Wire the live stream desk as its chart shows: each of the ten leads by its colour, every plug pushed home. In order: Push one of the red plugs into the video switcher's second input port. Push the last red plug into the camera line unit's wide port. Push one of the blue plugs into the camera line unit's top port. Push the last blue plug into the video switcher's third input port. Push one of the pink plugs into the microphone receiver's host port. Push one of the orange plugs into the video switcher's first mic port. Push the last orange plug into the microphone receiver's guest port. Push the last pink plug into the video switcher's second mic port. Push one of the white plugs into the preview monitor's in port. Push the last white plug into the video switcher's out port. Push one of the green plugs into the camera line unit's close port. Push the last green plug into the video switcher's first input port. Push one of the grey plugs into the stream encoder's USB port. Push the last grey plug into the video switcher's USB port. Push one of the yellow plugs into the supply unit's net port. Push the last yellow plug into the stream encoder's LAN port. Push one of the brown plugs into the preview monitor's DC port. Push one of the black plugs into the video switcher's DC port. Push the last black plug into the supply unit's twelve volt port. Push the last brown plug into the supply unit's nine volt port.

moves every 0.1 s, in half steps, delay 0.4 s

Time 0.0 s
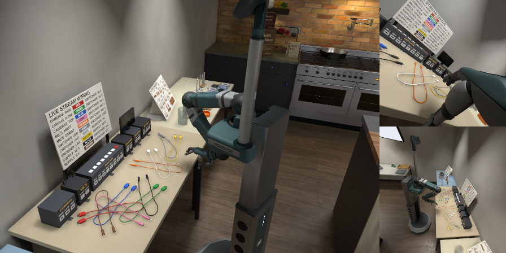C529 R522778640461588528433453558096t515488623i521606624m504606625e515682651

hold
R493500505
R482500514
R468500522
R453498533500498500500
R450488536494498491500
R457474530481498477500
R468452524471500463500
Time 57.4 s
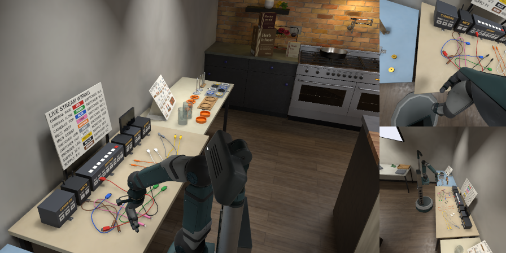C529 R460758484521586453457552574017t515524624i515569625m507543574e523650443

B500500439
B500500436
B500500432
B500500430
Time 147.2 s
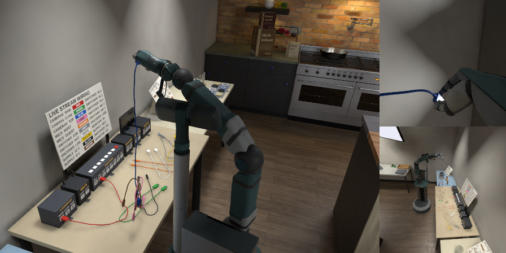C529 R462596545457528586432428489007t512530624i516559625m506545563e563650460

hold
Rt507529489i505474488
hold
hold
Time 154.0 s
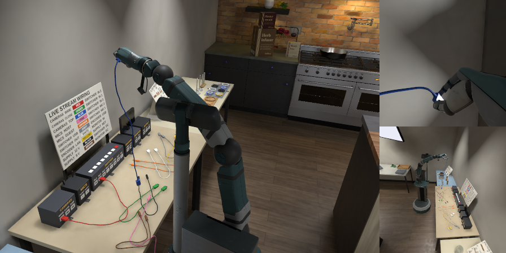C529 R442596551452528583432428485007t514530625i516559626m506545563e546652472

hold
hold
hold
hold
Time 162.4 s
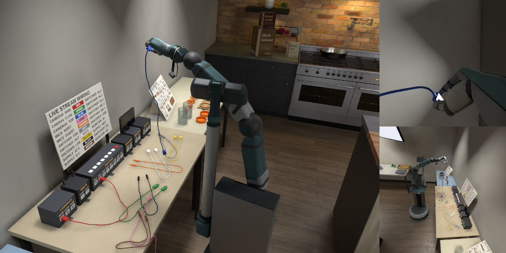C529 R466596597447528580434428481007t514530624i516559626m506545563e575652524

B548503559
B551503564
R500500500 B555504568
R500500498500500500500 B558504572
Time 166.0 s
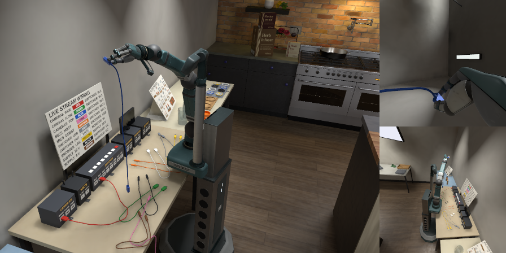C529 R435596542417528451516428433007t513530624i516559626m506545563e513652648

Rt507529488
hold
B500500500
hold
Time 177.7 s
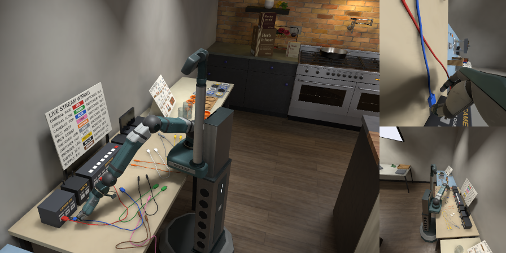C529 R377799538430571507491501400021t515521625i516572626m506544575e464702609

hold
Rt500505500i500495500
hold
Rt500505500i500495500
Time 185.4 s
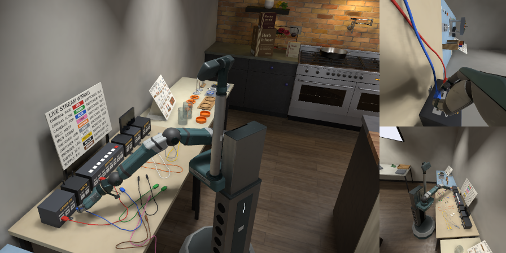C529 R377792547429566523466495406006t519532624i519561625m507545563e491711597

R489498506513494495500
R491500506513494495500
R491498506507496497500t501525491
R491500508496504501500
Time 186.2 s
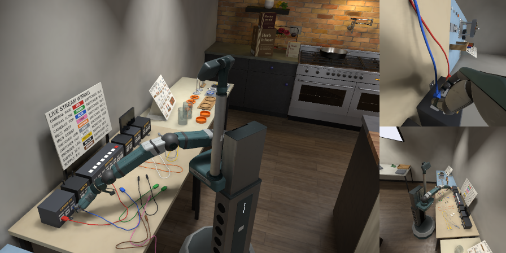C529 R372792548430566528471510405006t521532624i519561625m507545563e489719597

R487500508506498499500t499524491
R485502509508498499500
R484500511
R482500512
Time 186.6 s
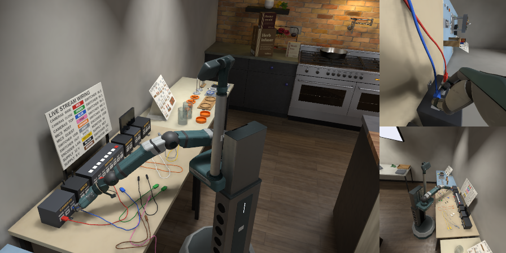C529 R372792548428565524465496406006t520532624i519562625m507545563e489717597

R484502511500502500500
R486500511t498525490
hold
hold
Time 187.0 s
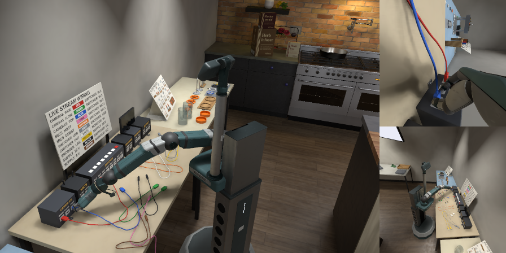C529 R371792549429565526466501406006t520532624i519561625m507545563e489719597

R494500503500500502500t499513496i500487496
R502498498t501500500i500499500
R502498498t500498500i500502500
R500498500500500500500t501496500i501504500
R500498500i501504500
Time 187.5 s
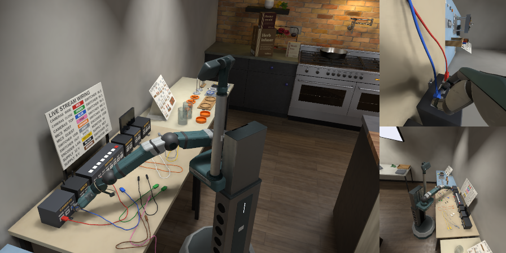C529 R371792549429565526466501406006t520532624i519561625m507545563e488719597

R502496498t500497500
R507488497t498497500i498502500m500499504
R511476496500498500500t497498500i497502500m500499506
R517460495t496498500i497502500m500500507
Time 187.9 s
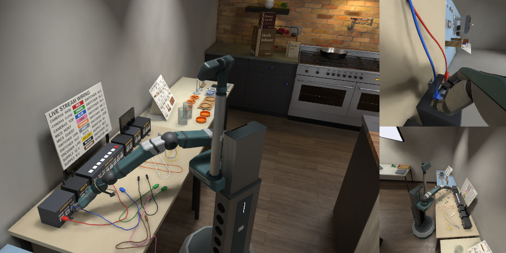C529 R371792549429565526467501406010t520529624i519564625m507545563e489718597

R526446495500498500500i497501500m500500506
R539440501498500498500t498499500i498501500m500500505
R546440508497500496500t498500500m500499504
R545452514499502494500m500500502
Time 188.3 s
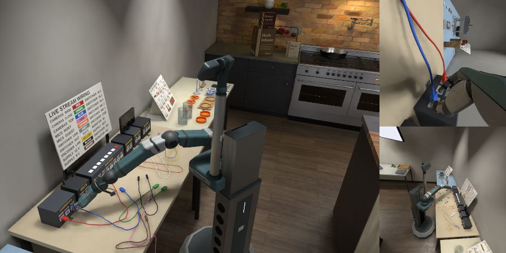C529 R372789548428565525467501405015t519526624i519567625m507544566e490715597

R539466513499502494500m500500502
R522482508
hold
hold
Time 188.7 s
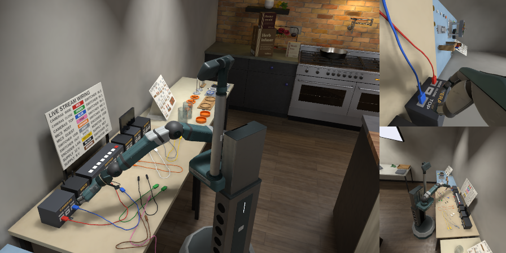C529 R380777548429566524468500405016t516525624i516569625m507544573e495700598

hold
B499500500
B494500498
B483500495
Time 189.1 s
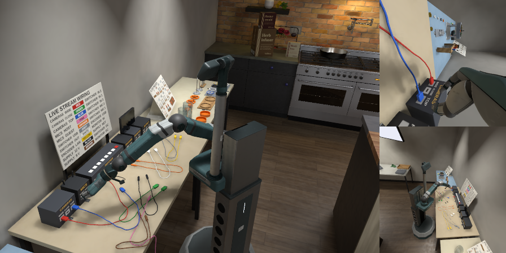C529 R385772549430568524468500405016t515525624i516569625m507543574e498693600

B471500493
B460500496
B451499493
B443499489
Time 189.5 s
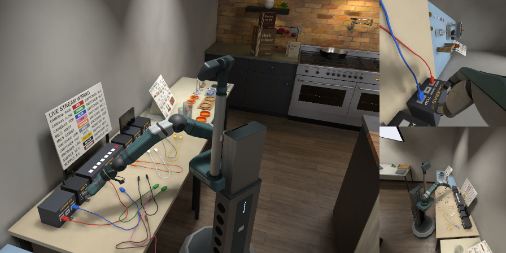C529 R385773551431568525467500406016t515525624i516569625m507543575e499693600

B438499484
B436499482
B435499480
R501500504 B437500479
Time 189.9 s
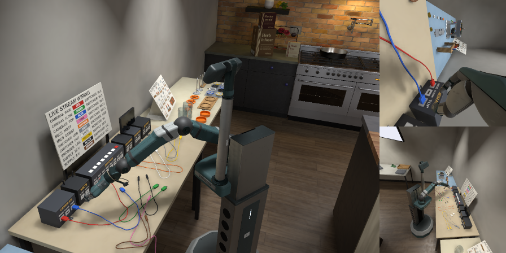C529 R392773546432568528462500407016t515525624i516569625m507543575e508693590

B441500479
B447499481
R500502498 B456499484
B467499485
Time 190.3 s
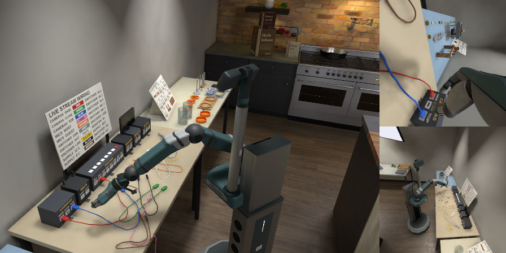C529 R404772534434568532457500410016t515525624i516569625m507543575e522693572

B478499489
B489499493
hold
hold
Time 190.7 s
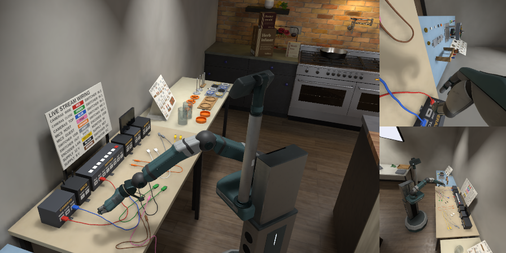C529 R414772525435568535452501412016t515525624i516569625m507543575e534693556

hold
hold
R506506521500502500500t500497500i499504500 B500500500
R509512547500506500500
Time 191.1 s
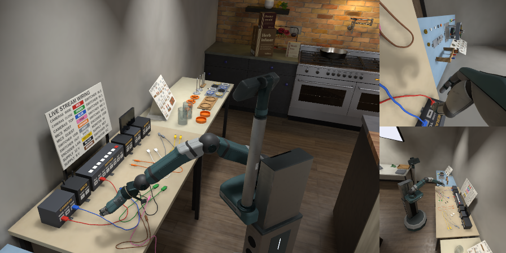C529 R416773524436568537451501413016t515525624i516569625m507543575e537693553

R516520576500512500500t500497500
R521528600500514498500i500501500
R523532614500516498500
R524534618498518500500
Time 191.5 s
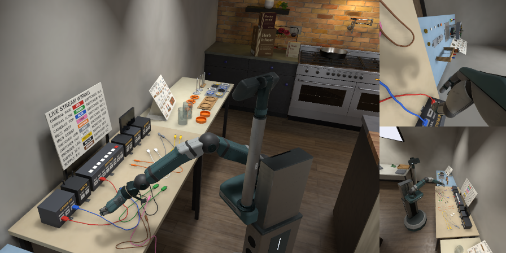C529 R417773526437568537450501413017t515525624i516569626m507543575e537692553

R522532618498518500500
R522532620500518498500
R524532620500518498500
R523530614500518498500
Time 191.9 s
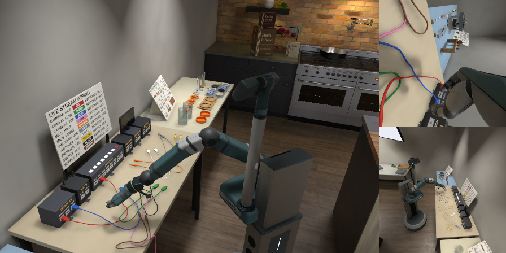C529 R421779546441568543442501419021t515522624i515573626m507544575e537689561

R517524590500514500500
R512516563500510500500
R506508533
R503502514500502500500
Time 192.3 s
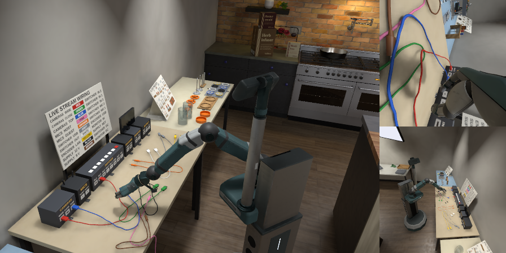C529 R426786571447569550431500428021t515522624i515573626m507544575e537687570

hold
hold
hold
hold
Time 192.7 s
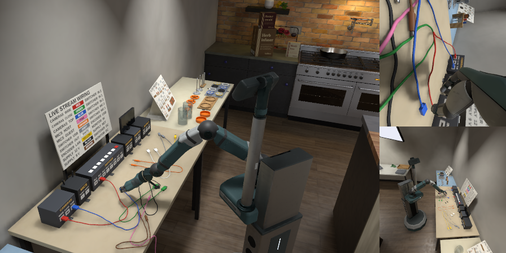C529 R429790584452569554426500433021t515522624i515573626m507544575e537688575

hold
R498498502
hold
R500500500
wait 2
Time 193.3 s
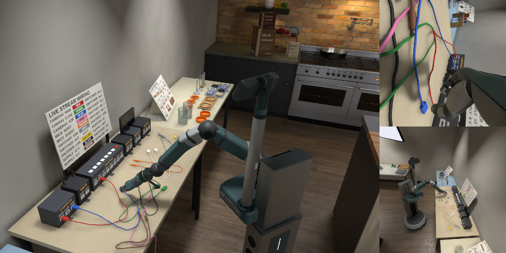C529 R429790585452569554425500433021t515522624i515573626m507544575e536688576

B504500501
B516500505
B531500510
B544501515
B550501517
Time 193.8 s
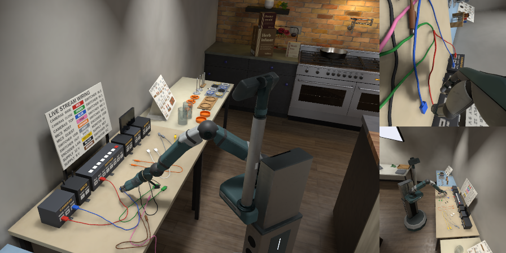C529 R429790585452569554425500433021t515522624i515573626m507544575e536688576

B550501515
B542501512
B529500509
B513500503
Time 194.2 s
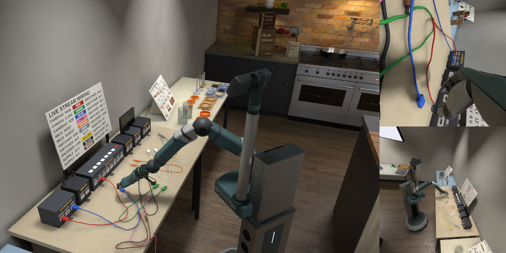C529 R421790592450569552428500431021t515522624i515573626m507544575e530688584

hold
hold
hold
hold
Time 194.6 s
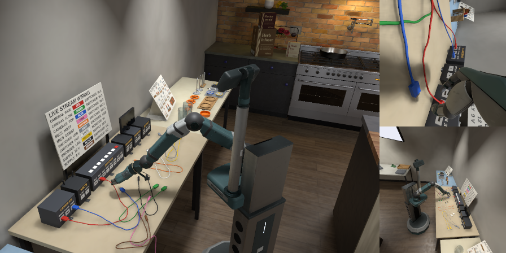C529 R412790600449569551430500429021t515522624i515573626m507544575e521688596

R520482486 B500500500
R545466471498496498500
R571472456495494497500
R584492448495494495500
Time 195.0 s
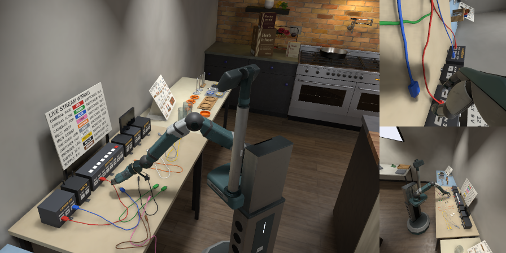C529 R412790599449569551430500429021t515522624i515573626m507544575e520688597

R563514458497494496500
R534526477
R513522492
R504508497500500498500
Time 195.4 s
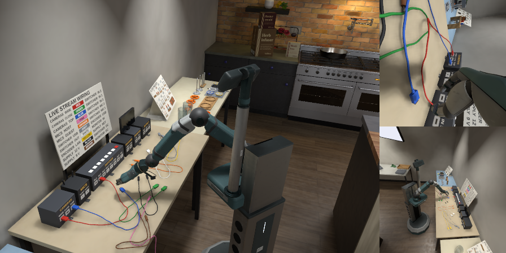C529 R424785592448571548432499427021t515522624i515573626m507544575e526681595

R502500500
hold
R498504502
R485518515500502500500
